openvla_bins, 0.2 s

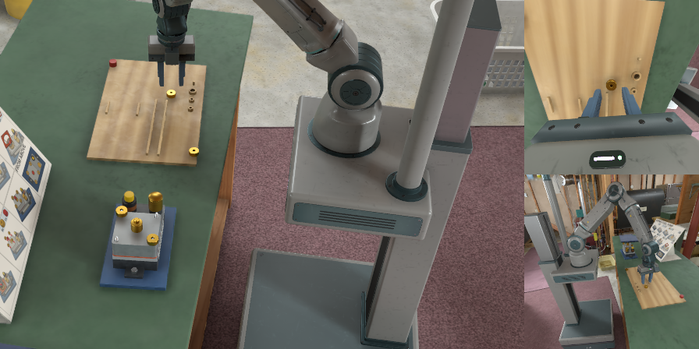R -226 -235 2023, -8 73 68, 99 -3 14, 37. Base. Camera 1286, 8 -73 -68

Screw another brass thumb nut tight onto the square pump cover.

127 131 132 127 134 135 86 128 128 128
